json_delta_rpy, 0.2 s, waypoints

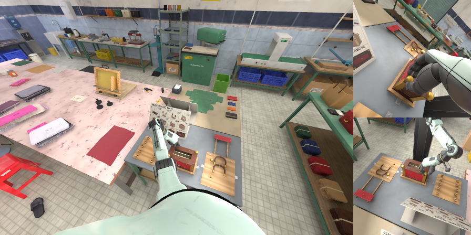R 577 264 159, -1 0 -100, 14 -99 0, 24, tips 20 34 149, 32 76 150, 8 77 149, -13 52 68. Base. Head 23 46. Camera 105 32 1011, 64 27 -72, 39 -92 0

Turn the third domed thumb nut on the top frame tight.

{"arm": {"position": {"x": -0.5, "y": 0.2, "z": -0.9}, "rotation": {"roll": 0.2, "pitch": -0.5, "yaw": 18.7}, "grip": 0.28, "thumb": {"thumb_x": 0.1, "thumb_y": -4.3, "thumb_z": -0.1}, "index": {"index_x": -1.0, "index_y": 3.8, "index_z": 0.1}, "middle": {"middle_x": 0.0, "middle_y": 3.3, "middle_z": 0.0}, "ring": {"ring_x": 0.0, "ring_y": -1.2, "ring_z": 6.4}}}
